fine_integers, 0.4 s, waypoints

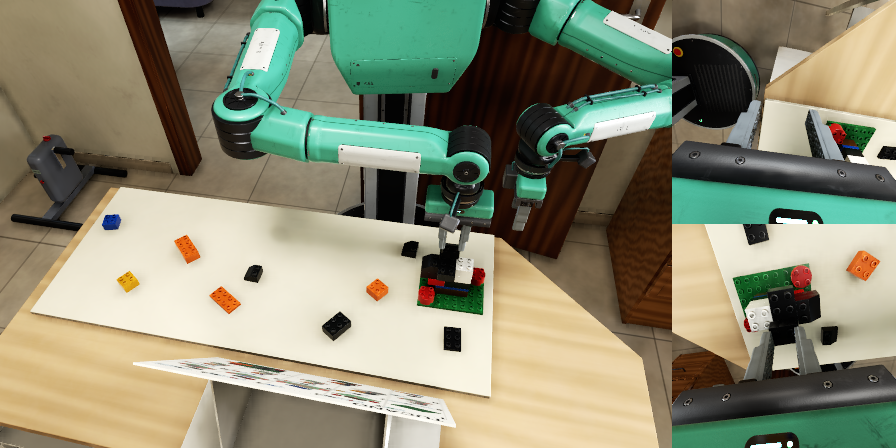R 557 74 143, 0 0 -100, -17 -99 0, 24. L 455 222 110, 1 0 -100, 98 -18 1, 52. Base. Camera 1188 -89 877, -68 -5 -73, -3 100 -5
55710,7383,14294,-31263,2669,29,2428,45480,22242,10993,24107,20078,64,5159,0,0,0

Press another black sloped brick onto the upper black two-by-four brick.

55720,7083,14196,-31265,2671,26,0,45476,22236,10994,24118,20085,78,5159,2,9,1
